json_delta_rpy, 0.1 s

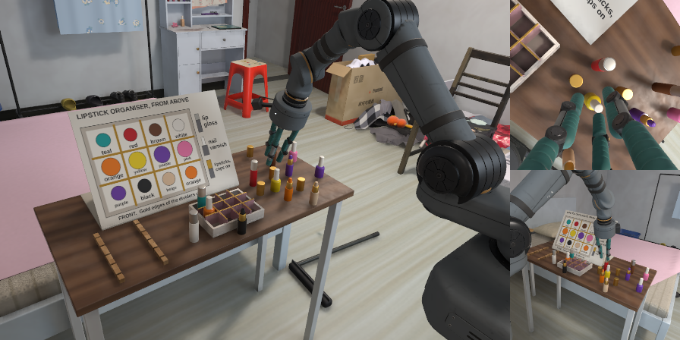R 717 6 883, 31 0 -95, 95 0 31, 30. Base. Camera -10 655 1375, 68 -55 -48, -60 -80 6

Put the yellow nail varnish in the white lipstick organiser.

{"arm": {"position": {"x": -0.4, "y": -7.3, "z": -10.1}}}
